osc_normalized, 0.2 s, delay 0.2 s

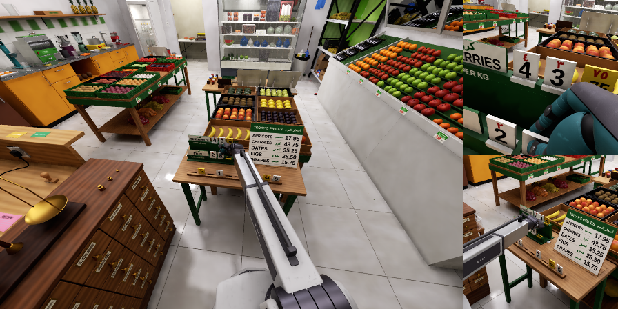R 850 265 90, 10 53 -84, 99 -9 6, 1, tips 15 39 122, 23 55 121, 7 54 122, -8 29 65, -17 31 57. Base. Camera 37 173 838, 73 1 -68, 2 -100 0

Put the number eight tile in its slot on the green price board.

[0.000, 0.000, 0.000, 0.000, 0.000, 0.000, 0.92, 0.000, -0.016, 0.003, 0.000, 0.006, 0.000, 0.000, 0.017, 0.002, 0.000, 0.000, 0.000, 0.000, 0.000, 0.000, 0.000, 0.000, 0.000]
